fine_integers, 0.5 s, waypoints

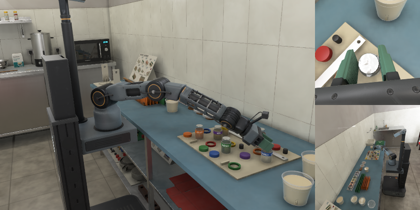R 554 -610 885, 62 -54 -57, -66 -75 0, 37. Base. Camera -286 -1329 1390, 41 86 -30, 89 -44 -4
55408,-60974,88471,23595,-8978,12415,3685,0,0,0

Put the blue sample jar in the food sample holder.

55435,-60875,89662,23598,-8983,12413,133,-3,0,-1
